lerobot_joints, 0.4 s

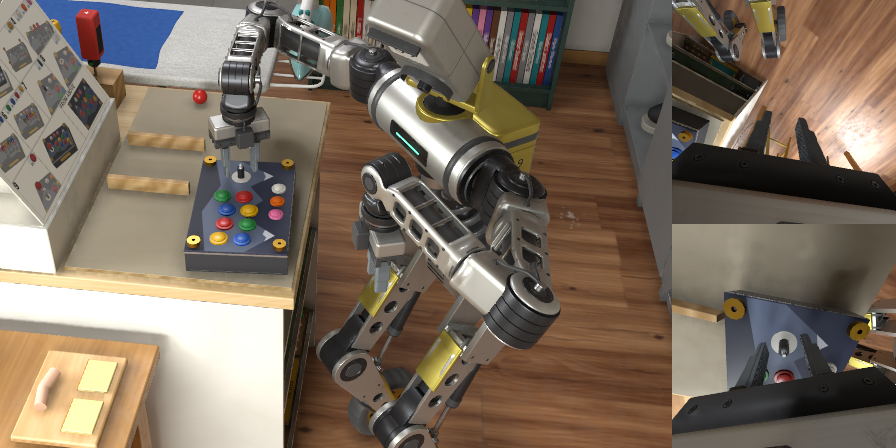R joints 86 75 -76 132 -85 98 155, 316 -276 947, 0 0 -100, -99 13 0, 45. L joints 103 56 -77 136 -67 101 -113, 279 179 1016, 0 0 -100, 29 96 0, 34. Torso joints 365. Base. Camera 919 1088 2071, -40 -65 -65, -87 49 4
{"right_j1.pos": 85.6, "right_j2.pos": 75.0, "right_j3.pos": -76.4, "right_j4.pos": 132.2, "right_j5.pos": -84.5, "right_j6.pos": 97.8, "right_j7.pos": 154.6, "right_grip.pos": 41, "left_j1.pos": 103.1, "left_j2.pos": 55.7, "left_j3.pos": -77.2, "left_j4.pos": 136.2, "left_j5.pos": -67.5, "left_j6.pos": 100.5, "left_j7.pos": -113.2, "left_grip.pos": 31, "t1.pos": 364.7, "forward.pos": 0.0, "left.pos": 0.0, "turn_left.pos": 0.0}

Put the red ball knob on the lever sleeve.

{"right_j1.pos": 85.2, "right_j2.pos": 90.8, "right_j3.pos": -72.9, "right_j4.pos": 128.0, "right_j5.pos": -82.3, "right_j6.pos": 99.7, "right_j7.pos": 112.7, "right_grip.pos": 41, "left_j1.pos": 103.1, "left_j2.pos": 55.7, "left_j3.pos": -77.2, "left_j4.pos": 136.1, "left_j5.pos": -67.5, "left_j6.pos": 100.6, "left_j7.pos": -113.3, "left_grip.pos": 31, "t1.pos": 364.8, "forward.pos": 0.0, "left.pos": 0.0, "turn_left.pos": 0.0}
